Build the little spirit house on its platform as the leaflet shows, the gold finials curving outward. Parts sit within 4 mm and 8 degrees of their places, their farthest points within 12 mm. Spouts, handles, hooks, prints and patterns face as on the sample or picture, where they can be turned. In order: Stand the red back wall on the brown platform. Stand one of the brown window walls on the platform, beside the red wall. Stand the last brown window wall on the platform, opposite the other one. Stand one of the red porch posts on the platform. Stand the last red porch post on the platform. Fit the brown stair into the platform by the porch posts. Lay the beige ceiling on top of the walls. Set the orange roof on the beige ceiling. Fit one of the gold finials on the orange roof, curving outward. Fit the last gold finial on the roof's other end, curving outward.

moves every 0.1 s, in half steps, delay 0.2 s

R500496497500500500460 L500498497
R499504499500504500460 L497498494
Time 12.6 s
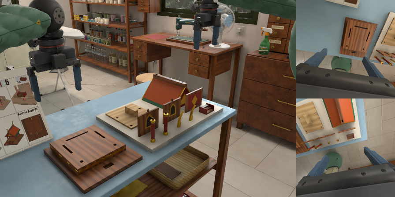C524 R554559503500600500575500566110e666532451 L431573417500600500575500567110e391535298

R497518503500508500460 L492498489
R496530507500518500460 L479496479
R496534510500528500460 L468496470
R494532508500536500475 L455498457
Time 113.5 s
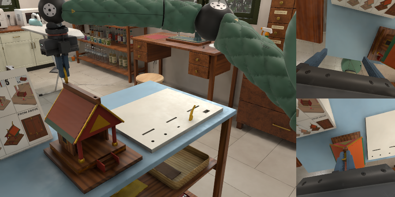C524 R424573455502600498572500569007e550527454 L383573375500600500575500567110e382545251

R503516500
hold
hold
R503504500
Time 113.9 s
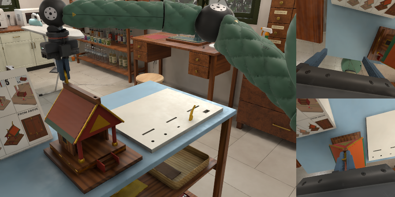C524 R424575455501600498572500569007e550528454 L383573375500600500575500566110e382545251

R503500500500500500517
hold
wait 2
R504492499
R504480499
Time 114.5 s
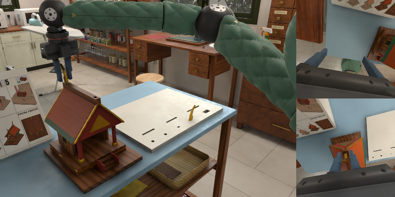C524 R424576455502600498572500569024e550529455 L383573375500600500575500566110e382545251

R504462499
R503434500e477480480
R504416499e478470474
R511418500
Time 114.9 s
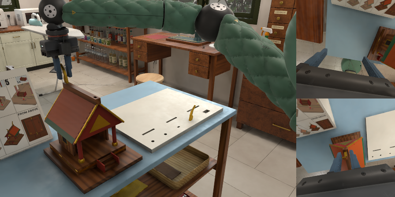C524 R424572455502600498572500569024e550527454 L383573375500600500575500566110e382545251

R523440503500502500500
R552462516500508500500
R580480525500514500500
R606496530500524500500
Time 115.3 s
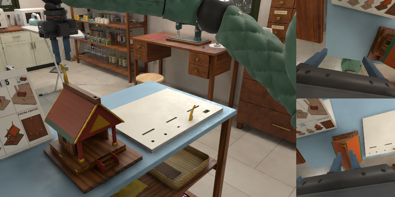C524 R425559455501600499572500569024e551520451 L383573374500600500575500566110e382545251

R614506530500534500500e595502533
R617516530500540500500e597504530
R614520530500542500500e597510527
R614524530501540499500e595518525
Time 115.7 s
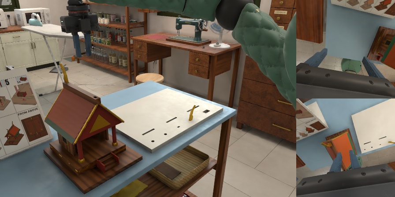C524 R444557461501600499583500557024e570519457 L384573375500600500575500566110e382545251

R614526533501542499500e596520520
R613526532500540500500e595520516
R612526530500540500504e592522513
R613528529500540500500e595526510
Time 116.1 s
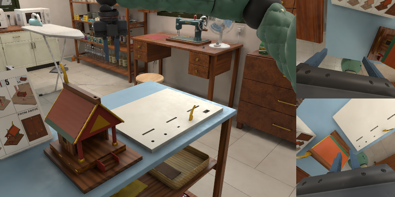C524 R464561467501600499594499534024e593520462 L383573374500600500575500567110e382546251

R613530529500542500500e592530508
R609534530500540500500e589532505
R609538530499540499500e589534502
R607540529500540500500e586536499
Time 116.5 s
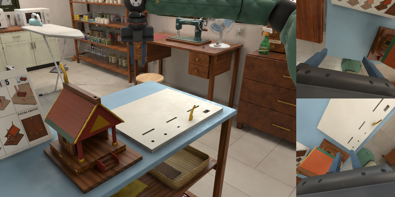C524 R489568474500600499600500502028e615524464 L383573375500600500575500567110e382546251

R604544529500540500500e586540496
R603550527500540500500e582546495
R599554526500540500500e576548492
R596562526500542500500e576550489
